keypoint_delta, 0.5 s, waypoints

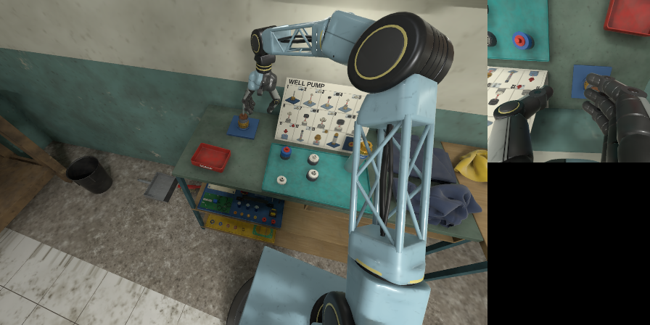R 76 591 742, 0 100 -1, -97 0 23, 58, tips 0 -41 176, 30 40 178, 0 39 178, -30 40 178. Camera 792, 0 81 59, 100 0 0

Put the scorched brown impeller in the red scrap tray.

R428504572505499501496499503t500499500i500501500m500500500r500500500
